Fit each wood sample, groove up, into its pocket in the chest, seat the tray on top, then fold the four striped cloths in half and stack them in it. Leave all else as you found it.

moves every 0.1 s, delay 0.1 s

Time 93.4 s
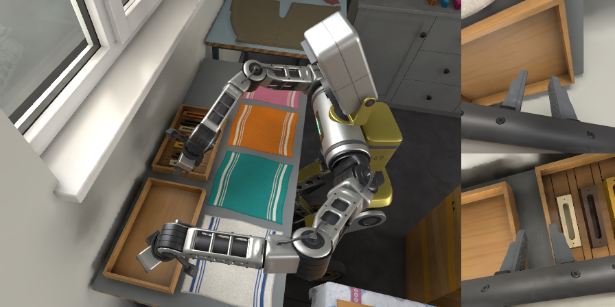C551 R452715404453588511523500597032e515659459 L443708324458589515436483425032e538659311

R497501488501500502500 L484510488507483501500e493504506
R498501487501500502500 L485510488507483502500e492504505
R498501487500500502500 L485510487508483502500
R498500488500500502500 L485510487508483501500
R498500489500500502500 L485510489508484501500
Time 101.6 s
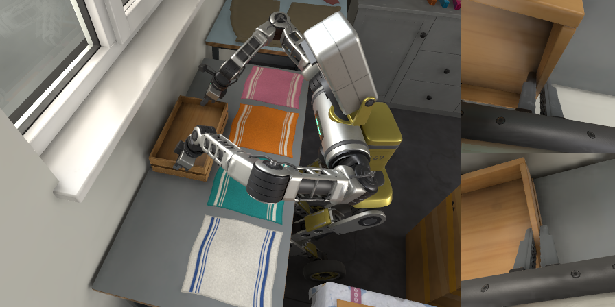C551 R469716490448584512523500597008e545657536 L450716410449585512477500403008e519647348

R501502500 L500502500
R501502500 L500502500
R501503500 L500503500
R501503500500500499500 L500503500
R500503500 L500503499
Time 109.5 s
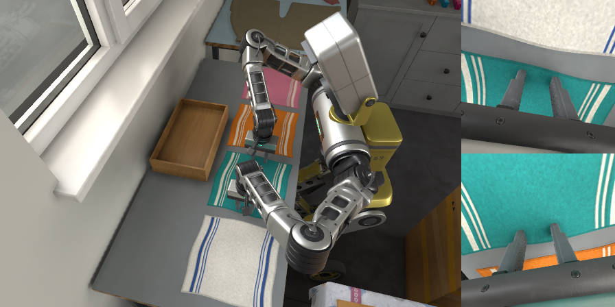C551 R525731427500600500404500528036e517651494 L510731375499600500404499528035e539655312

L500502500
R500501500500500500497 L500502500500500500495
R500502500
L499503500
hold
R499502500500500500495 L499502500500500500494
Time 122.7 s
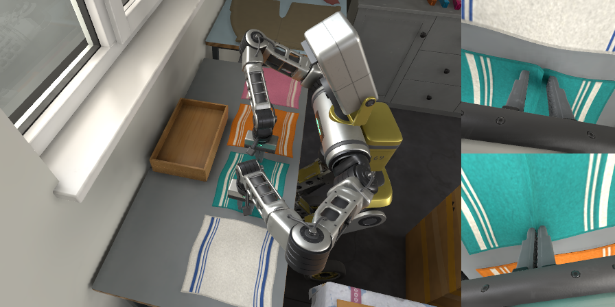C551 R525731427500600500404500527002e517651494 L511731375500600500404500528023e538656312

hold
hold
L500504499500500500495
hold
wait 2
L499503499500500499496
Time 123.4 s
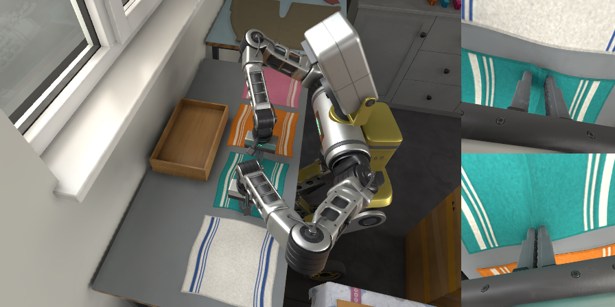C551 R525731427500600500404500527002e517651494 L511731375500600500404500528019e538655312

hold
L499504500500500500497
hold
L499504500501500500497
hold
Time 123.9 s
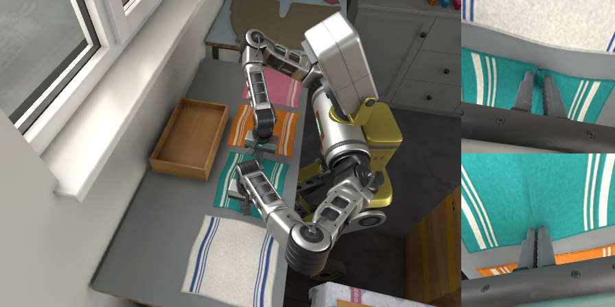C551 R525731427500600500404500527002e517651494 L511731375501600500404501528013e538655312

L499504500500500501496
hold
hold
hold
L498504500501500500497
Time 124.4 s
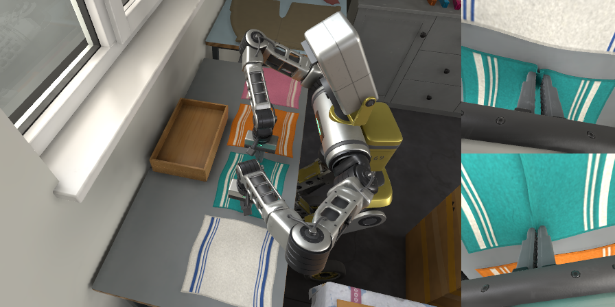C551 R525731427500600500404500527002e517651494 L511731375500600500404500528009e538655312

L498503500501500500505
L499504500500500500490
hold
hold
hold
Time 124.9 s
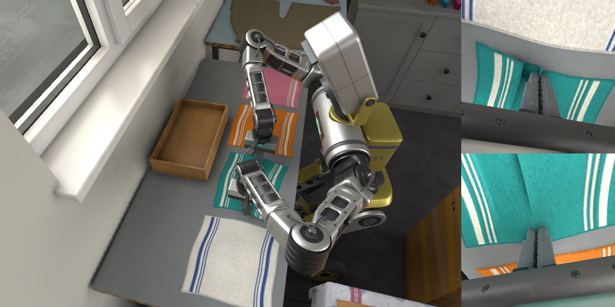C551 R525731427500600500404500528002e517651494 L511731376500600500404500527002e538656312

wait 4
R500500501 L500501499
R500497500 L500498499
R500490500 L500492499
R499484500 L500485499
R500480500 L499480499
R500478500 L500477500
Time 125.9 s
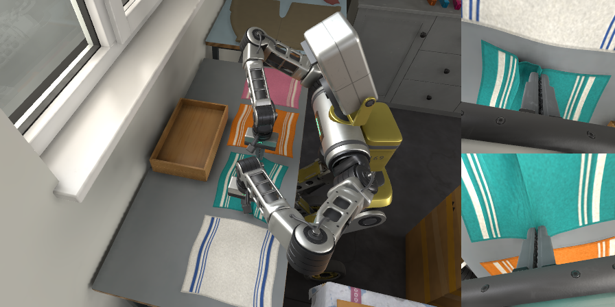C551 R525726427501600500404501528002e518650495 L511726375500600500404500528002e539655311

R500476500501500501500 L500476500
R500476501 L500477500
R500476500 L500477500
R500477500 L500476500e506490501
R500477501 L499476500e505489502
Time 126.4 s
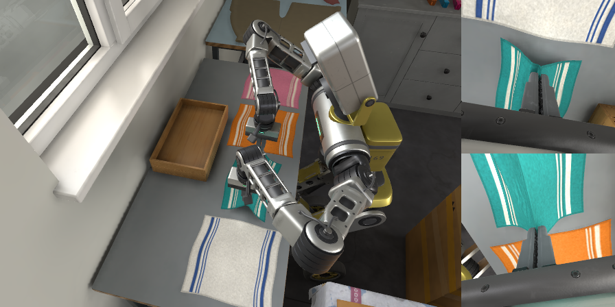C551 R525713427500600500404500528002e522644497 L511714375500600500404500528002e542651311

R500477502 L499477501e504490502
R498477503 L498478503
R497478507 L497478507
R495479512501499502500 L495478512501499502500
R492480517502499505500 L493480516501499505500
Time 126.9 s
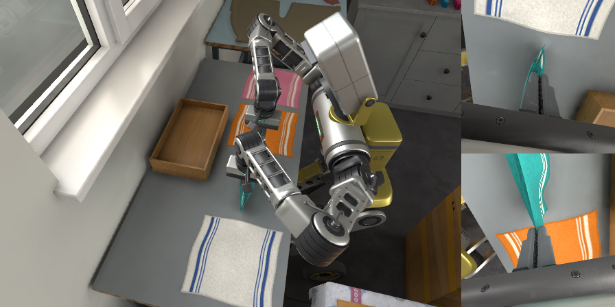C551 R524701429499600500404499527002e525640500 L510701378500600501404500527002e544645313

R489483521502499507500 L491483520502499507500
R487486525502499508500e515494520 L489486524502499508500
R487489527503499508500e516495521 L488489526502499508500
R487490527503499508500 L488490526502499507500
R487490527503499507500 L487490526502499507500e494487519
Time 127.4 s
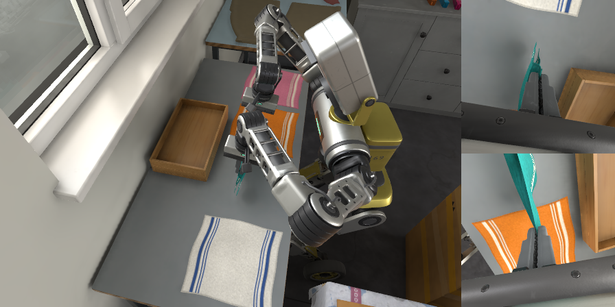C551 R517693443485599504404484525002e533637512 L504693391486599504404485525002e539638322

R487490527502499507500 L488490526502499508500
R487490527502500507500 L488490526502499508500
R486490527502500507500 L488490526502499507500
R486490527503499507500 L488490526502499507500
R487490527503499507500 L489490526502499507500
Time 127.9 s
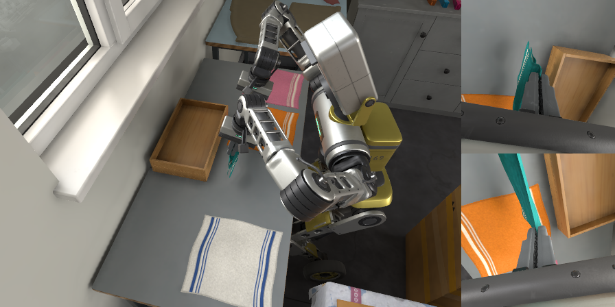C551 R510687457472596507407471523002e541640523 L497687405473596506407472522002e536633333

R489490524502499507500 L490491524502500507500
R490492520502499506500 L491492520502500506500
R493494515502500504500 L493494514501500505500
R496497509501500503500 L496496508501499503500
R498498504 L498499503
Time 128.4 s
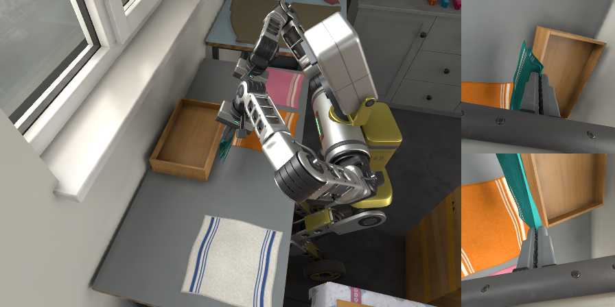C551 R505684466464593509410463521002e545643529 L493684414464593508409463521002e534630340

hold
hold
L500500500
hold
hold
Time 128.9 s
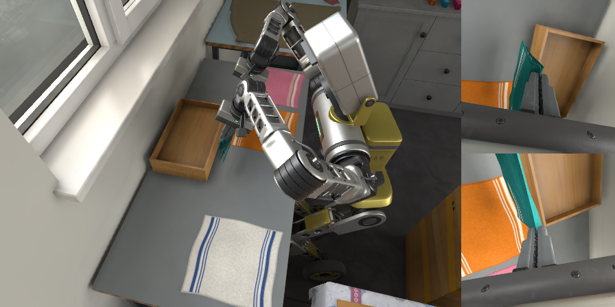C551 R505683466463592509410462521002e546643530 L493684414464593509409463521002e534630341

hold
hold
hold
hold
hold
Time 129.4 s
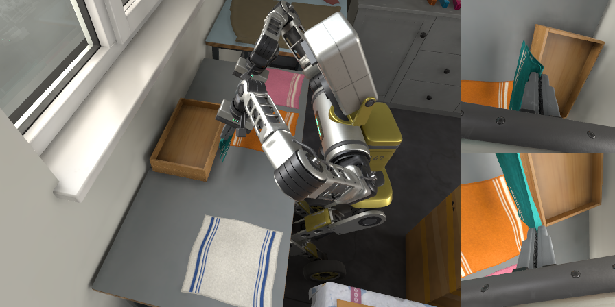C551 R505683466463593509410462521002e546643530 L493684414464593509409463521002e534630341

hold
hold
hold
hold
hold
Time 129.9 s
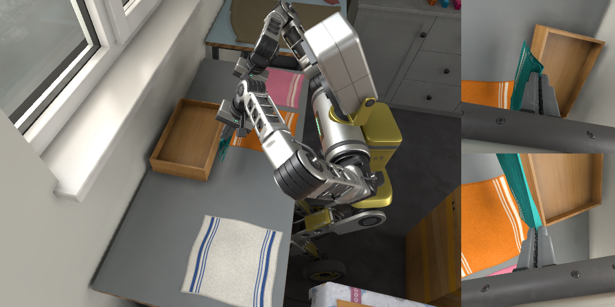C551 R505683466463593509410462521002e546643530 L493684414464593509409463521002e534630341

hold
hold
hold
hold
hold
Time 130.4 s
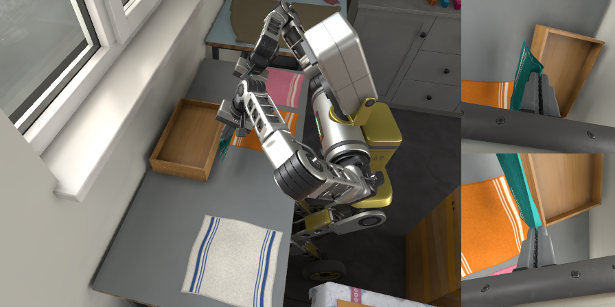C551 R505683466463593509410462521002e546643530 L493684414464593509409463521002e534630341

hold
R497500501500500501500 L497499500500500501500
R493499502501500502500e502498500 L493498501500500502500e501497502
R486497504501500504500e501498500 L487497503501500504500e500497504
R481495505502500505500e499500500 L481496505501500506500
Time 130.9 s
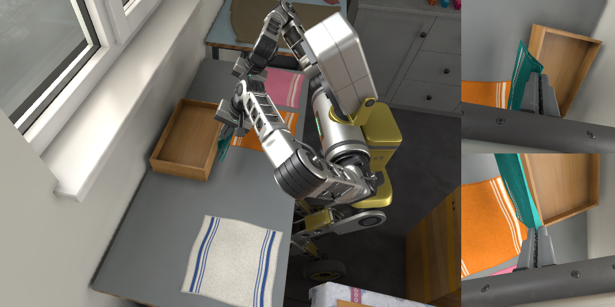C551 R502683467460591510411459521002e546643530 L490683415461592509411460520002e534629342

R476495506502500506500e498502500 L476495507502501507500
R472495507502500508500e498502500 L473494507502501508500
R471495507502500509500e497502500 L472494507502500509500
R471496507502500509500e497503500 L471495508502500509500
R471498507502500508500e496504500 L471497508502500509500
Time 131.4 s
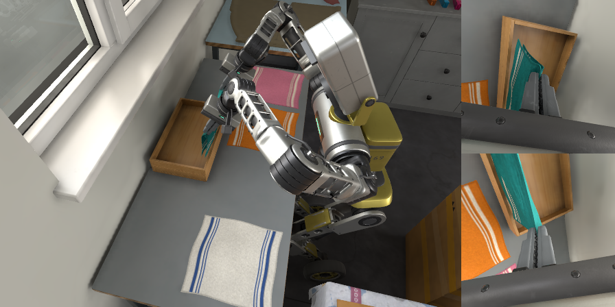C551 R488680470448585513417447519002e544644529 L476680419449585512417447520002e531630345

R471500507502500507500e495504499 L471500507502500508500
R471502507501500506500e495504499 L471502507502500507500
R472504507501500506500 L472504507501500506500
R472505507501500506500 L473505507501500506500
R473506507502500506500 L473506507502500506500
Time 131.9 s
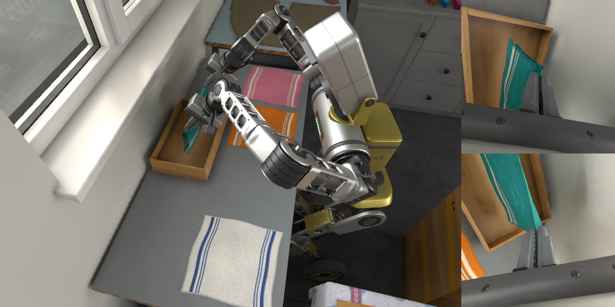C551 R472681474439578514424438518002e541646528 L460681422439578514424437518002e527634351

R474507506501500505500 L474507506502500505500
R476508505501500504500 L476507506501500504500
R478508505 L478507506
R480508505 L480508505
R481508505 L481508505
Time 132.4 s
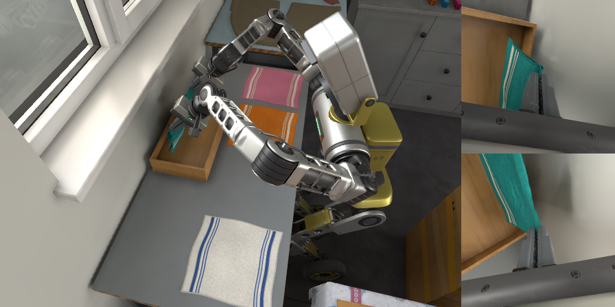C551 R460686477436575516427434517002e537650527 L448685425435574515428433517002e522639356

R481509505 L481509504
R483508504 L483509504
R485507503 L485507504
R490504503500500501500 L490504503
R494503502 L494502501
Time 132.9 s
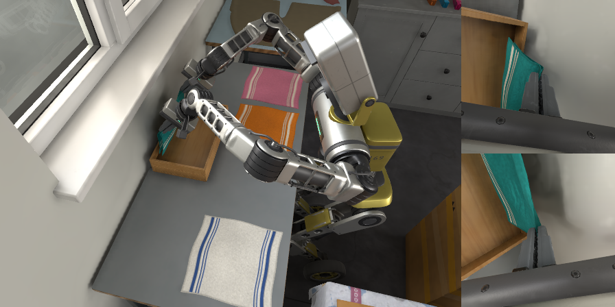C551 R452689479435575516427434517002e534652525 L440689427435574515428433517002e519644361

L497501501
hold
hold
hold
hold
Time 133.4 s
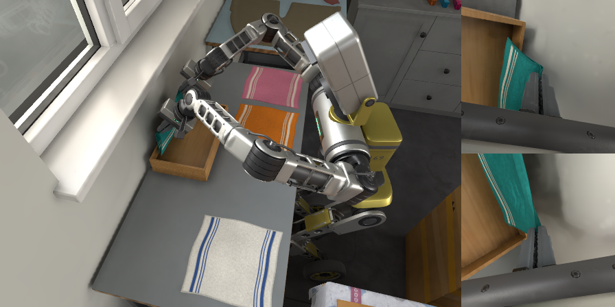C551 R451690479435574516428433517002e534652525 L439690427435574515428433517002e518645362

hold
hold
hold
hold
hold
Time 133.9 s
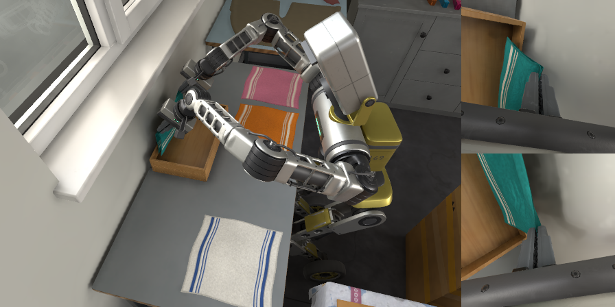C551 R451690479435574516428433517002e534652525 L439690427435574515428433517002e518645362

hold
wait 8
R500501500 L501501500
R501503500 L501503499
R502505499499499500500 L502505498
R503507499 L503508499
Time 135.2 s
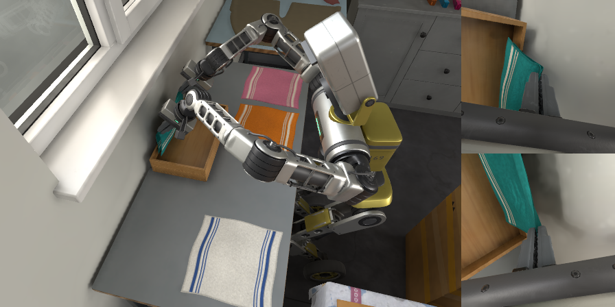C551 R451691479435575515427433517002e534653525 L439691427435574515428433517002e518645361

R504507499e502499502 L505509499
R505508499 L506509498
R508509498 L508509498500499499500
R510511498500500499500 L509510498
R511510498500500498500 L510510497500500498500
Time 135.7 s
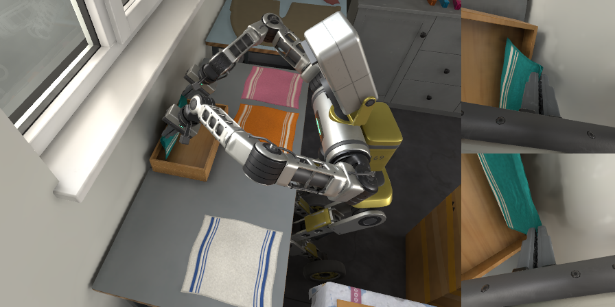C551 R454695478435575514427433517002e535653526 L442695426435575515427434517002e518645359

R511510497500500498500 L511510497500500498500e503496496
R511511497499500497500 L511511497499500498500
R511511498499500497500 L512511497499500498500
R512511497499500497500 L512512496499500497500
R513512497500500497500 L512511497499500497500
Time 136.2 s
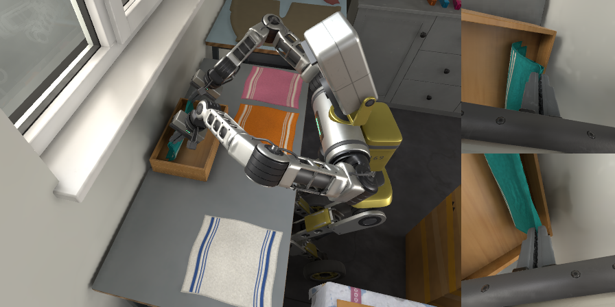C551 R460701477439578513424437518002e536655528 L448701425438577514425437517002e519644357

R513513497500500497500 L513512497499500497500
R513513497499500497500 L513512497499500497500
R513512497499500497500 L512512497500500497500
R512512497499500497500 L512512497500500497500
R512512497499500497500 L512512497499500497500
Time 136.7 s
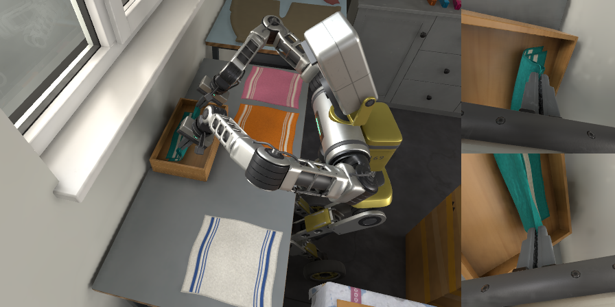C551 R468708475443581512421442518002e536657529 L455708423443581514421441518002e519644354

R512511497500500497500 L512512497499500497500
R511511497500500497500 L512512497499500497500
R511511497499500497500 L511511497499500497500
R511510498499500497500e501500501 L511511498499500496500
R511510498499500497500e501499500 L511510498499500496500
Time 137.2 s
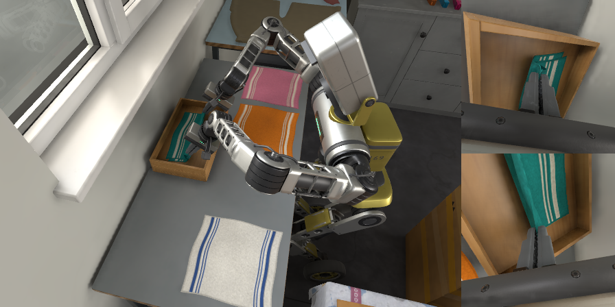C551 R474714474448585512418447519002e537659530 L462714422448584512418446519002e519645353

R510509497499500497500 L510509497
R509508497 L509508497500500498500
R508506498500500499500 L508506498
R508505499500500499500 L508505498
R506504499 L506504499499500499500
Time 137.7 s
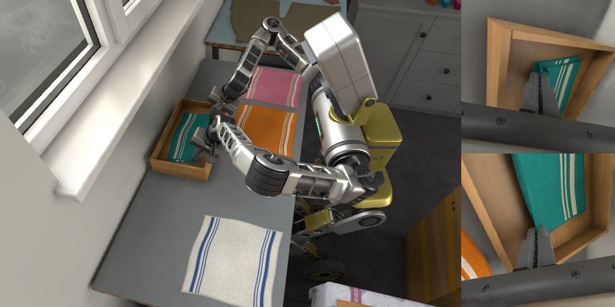C551 R479718473451586511416449519002e537659531 L467718421450586512416449519002e519646351

R504502499500500499500 L504502499
hold
hold
R500500500
hold
R500500500500500500513 L500500500500500500513
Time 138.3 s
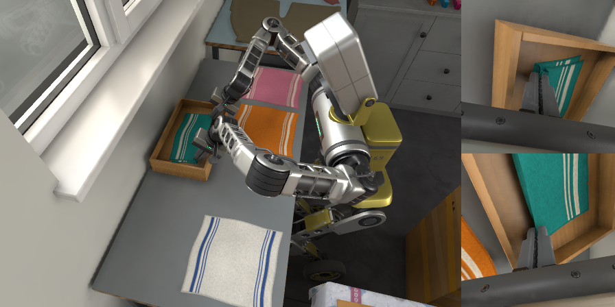C551 R480718472451587511416450519002e537659531 L468718420451586511416450520002e519646351

hold
hold
hold
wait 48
R501498500 L501498500
R503495499 L503495499500500499500
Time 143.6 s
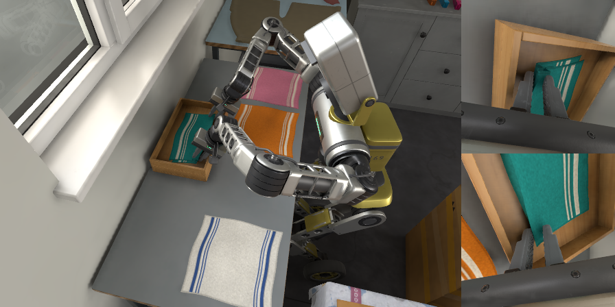C551 R480718472451587511415450519015e537659531 L468718420451587511416450520015e519646351

R505489499500500499500 L505489498
R507486498 L507485498500500499500
R508484498499501499500 L508483498500500499500
R509483498 L508483497500500498500
R508483495500500498500 L508484495
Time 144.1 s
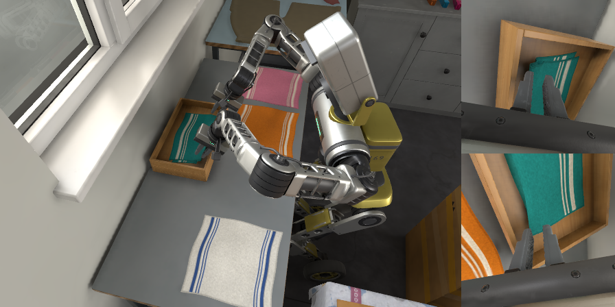C551 R483712472453587510415451520015e538657531 L471712419453587511415451520015e521643349

R508485491500500497537 L506484491499500498537
R509486479499502495500 L505486481498502495500e508494484
R510488469498504492500 L503488471498504492500e509499476
R509491461497505491500 L501492463497505490500e509504472
R508494459497505490500 L500495461497505490500e508507474
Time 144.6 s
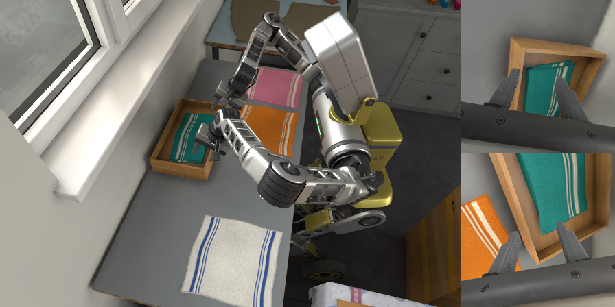C551 R488704461461592510412460524052e535651525 L474704410461592511412460524052e525640342

R508495459497505490500 L499495462497505491500
R507496458497505491500 L498496462497504491500
R503498459497505492500e483493464 L495498462497504491500
R499500459497504493500 L492500461497504493500
R496502459497504495500 L489502461497504494500
